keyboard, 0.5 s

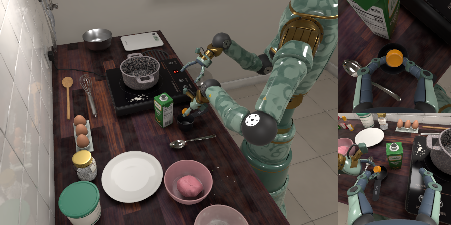R 77 591 844, -69 57 -45, -55 0 84, 76, tips 0 -44 96, 0 44 97. L 68 695 751, -41 87 29, 58 0 81, 20, tips 0 15 96, 0 -16 96. Camera 773, 0 68 73, 100 0 0

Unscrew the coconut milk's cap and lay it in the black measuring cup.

R> x1 L> f22 s1 x15
